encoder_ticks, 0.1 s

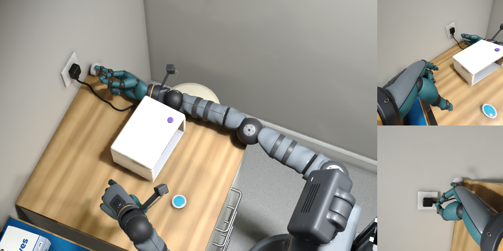R joints 93 16 -114 17 75 12 161, 794 -207 926, 69 61 40, 73 -58 -37, 39, tips 16 51 119, 22 57 125, 4 153 102, -9 30 78, -19 32 73. L joints 106 24 -44 54 75 -94 19, 563 114 985, 1 -35 -94, -95 28 -11, 71, tips 15 12 123, 15 -105 124, 6 -44 74, -10 -40 66, -21 -39 60. Torso joints 440. Camera 228 535 2461, 16 -41 -90, -93 -38 1
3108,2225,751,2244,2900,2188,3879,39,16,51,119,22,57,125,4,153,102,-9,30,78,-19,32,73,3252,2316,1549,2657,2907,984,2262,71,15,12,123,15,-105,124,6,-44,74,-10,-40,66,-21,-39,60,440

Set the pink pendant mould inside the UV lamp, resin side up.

3101,2195,696,2188,2863,2205,3979,24,18,55,118,20,45,120,5,154,102,-9,30,77,-18,33,73,3250,2318,1550,2660,2907,984,2263,72,15,12,123,15,-105,124,6,-44,74,-10,-40,65,-21,-39,59,440
